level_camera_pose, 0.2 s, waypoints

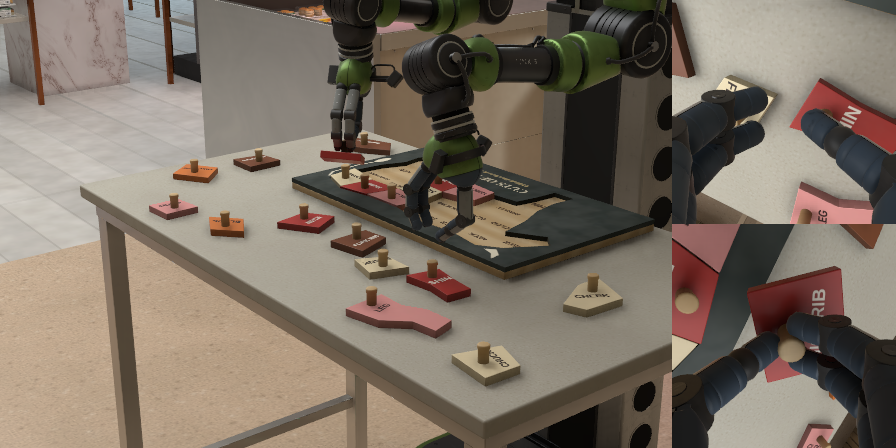R 9 508 1807, -14 88 -45, -25 -47 -85, 3, tips 0 -10 145, 12 10 147, -12 9 146. L 130 545 1494, -22 95 23, 68 32 -67, 21, tips 0 19 145, 12 -18 147, -12 -19 147. Base. Camera 1475, -1 34 94, 100 2 0
R502627702486588455475453415003t500500500i500500500m500500500 L533636624478595523568532433021t500500500i500500500m500500500 B500500500

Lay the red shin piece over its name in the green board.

R510627699507591458516458411000t500506498i500494498m500497499 L532640616493599509558512419021m500500499
